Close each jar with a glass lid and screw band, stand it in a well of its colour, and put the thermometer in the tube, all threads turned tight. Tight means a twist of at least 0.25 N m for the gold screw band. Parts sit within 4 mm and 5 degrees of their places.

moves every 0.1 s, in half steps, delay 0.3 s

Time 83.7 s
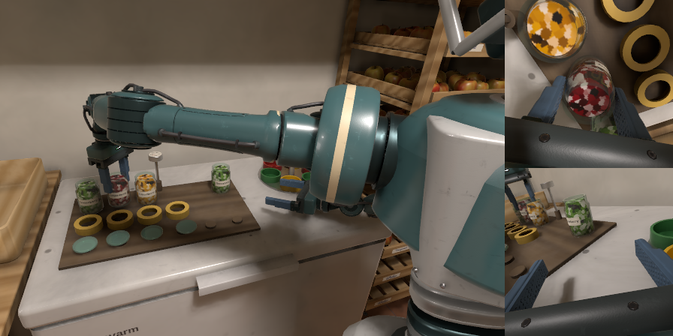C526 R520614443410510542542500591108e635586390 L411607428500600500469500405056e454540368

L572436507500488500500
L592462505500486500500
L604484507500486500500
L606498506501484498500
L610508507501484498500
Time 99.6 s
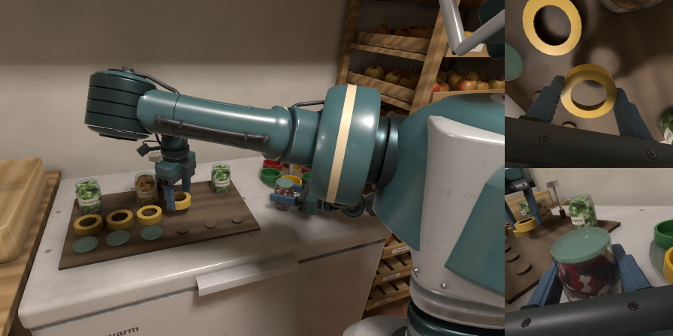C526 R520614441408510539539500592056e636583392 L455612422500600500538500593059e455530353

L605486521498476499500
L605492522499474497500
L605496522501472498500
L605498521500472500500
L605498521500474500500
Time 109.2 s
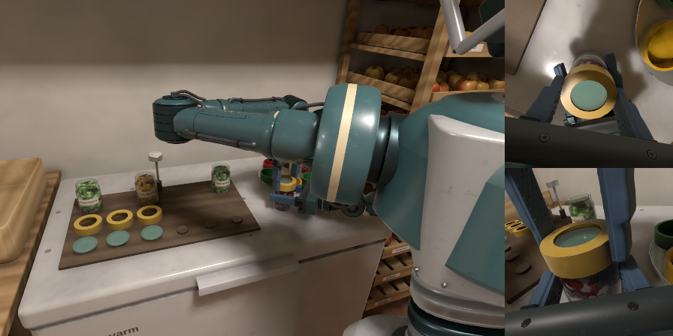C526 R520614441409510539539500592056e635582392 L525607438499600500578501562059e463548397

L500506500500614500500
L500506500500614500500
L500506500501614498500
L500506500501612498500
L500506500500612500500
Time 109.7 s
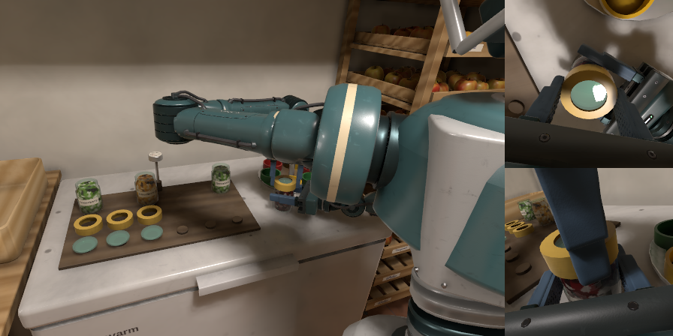C526 R520614441409510539539500592056e635582392 L525607438499600500597501477059e463549398

L500506500500614500500
L500504500500614500500
L498504499500614500500
L500504500500612500500
L500504500500612500500
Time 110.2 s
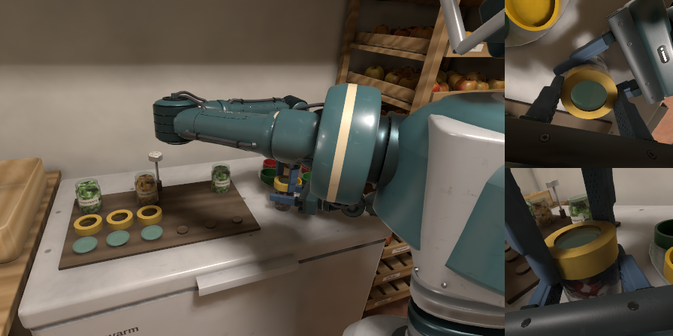C526 R520614441409510539539500592056e635582392 L525607438499600500530500404059e463549397

L500504500500612500500
L498504499500612500500
L498504499500614500500
L500502500500614500500
L500502500500608500500
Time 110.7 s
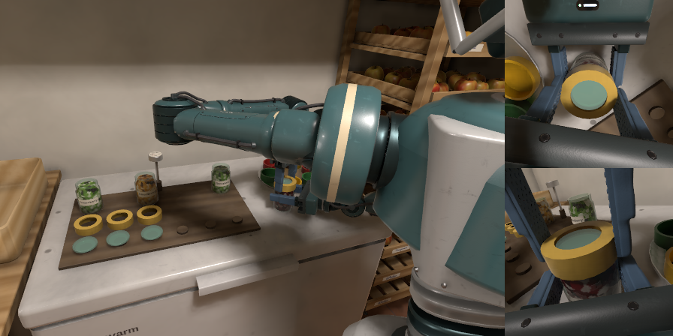C526 R520614441408510539539500592056e635582392 L525607438500600500433500426059e463549397

L500502500500582500500e499494502
L501502498500554500500
L501502496500548500500
L499502496500548500500
L501502498500536500500
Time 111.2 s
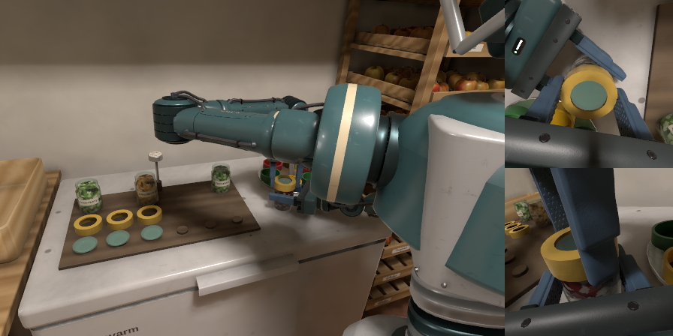C526 R520614442410510542542499591056e635585391 L525607438500600500400500500060e463549397

hold
hold
R500500500500500500500
hold
hold
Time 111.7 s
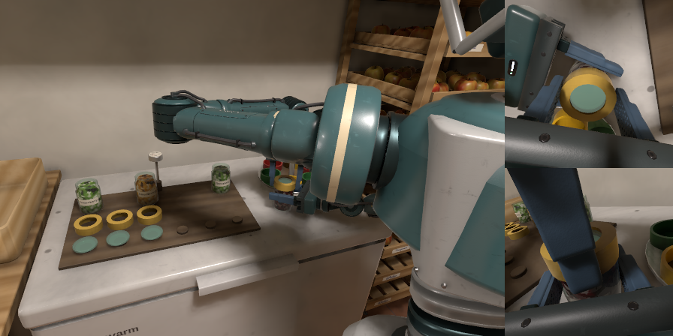C526 R520614443410510542542500591056e635586390 L525608437499600500402499522061e463548397

hold
R499500497500496500512
hold
hold
R501498496
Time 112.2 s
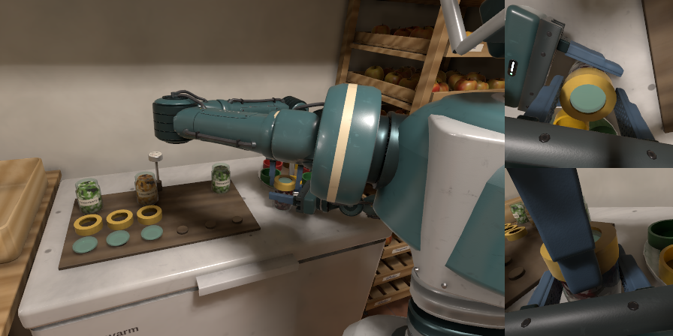C526 R520614443411510544544500590057e635588389 L525608438499600500403499524061e463548397

R501500498500500500540
L498488499
L498468499
L501438504500498500500
L501412509500496500500
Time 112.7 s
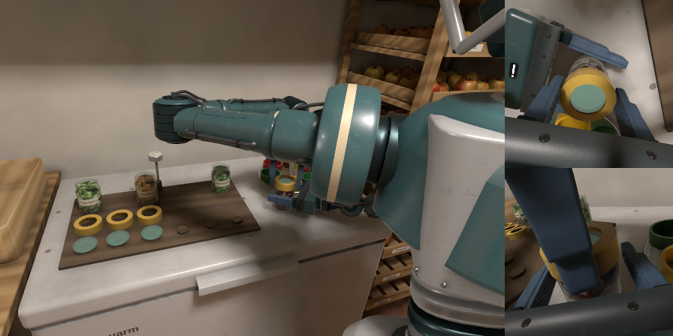C526 R520614443410510542543500590081e635586390 L525608437499600500403499526061e463548397

L498414523500486500500
L498432542500474500500
R500500500 L498458554500466500500
L498476559502464501500
L496490558502462501500
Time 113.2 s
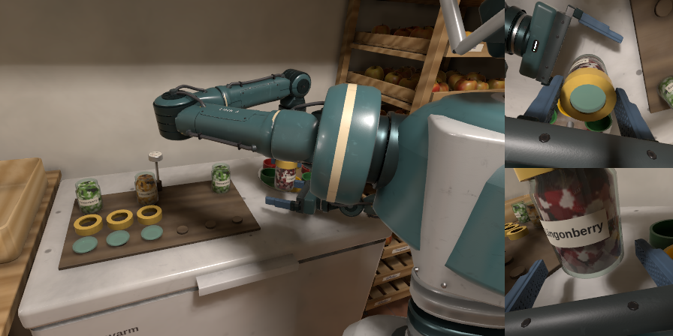C526 R520614443410510542543500590108e635586390 L525590441500600499402500518061e464547399

L496498558500462500500
L498506559500462500500
L498508559502464501500
L498510559502464501500
L496512558503462499500
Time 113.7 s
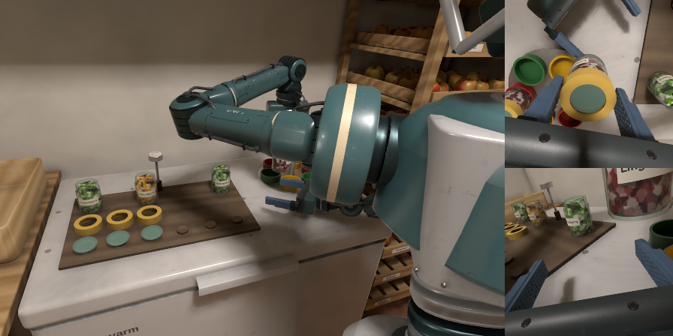C526 R520614443410510542543500590108e635586390 L524586456500600499401500484061e470550408

L496512558501462498500
L496512560500462500500
L498512559502464501500
L498514559502464501500e529500525
L498514559500462500500
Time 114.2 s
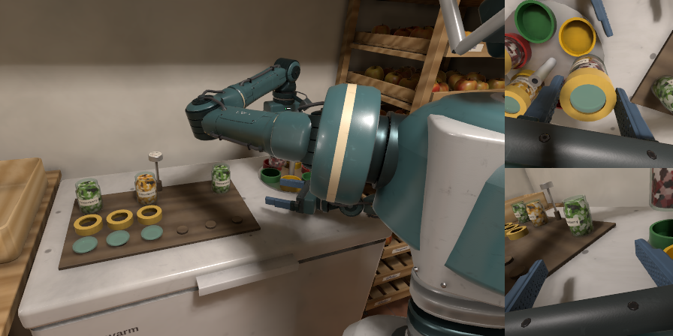C526 R520614443410510543543500590108e635586390 L523589472500600499413500451061e476553415

L498512559500462500500
L498512559502464501500
L496512558502464501500
L498510548500470500500
L498506535500478500500
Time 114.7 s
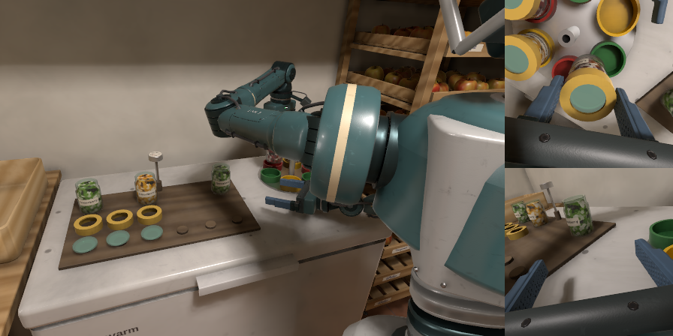C526 R520614443410510543543500590108e635586390 L522594488500600499435499424061e486554423

L499502521502486501500
hold
hold
L500498500
hold
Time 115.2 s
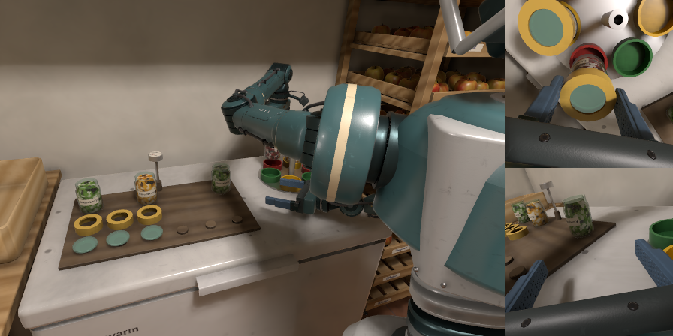C526 R520614443410510542543500590108e635586390 L521596498500600500453500412061e495554429

hold
L505510498
L510522495
L508530496
L503528499
L501526498
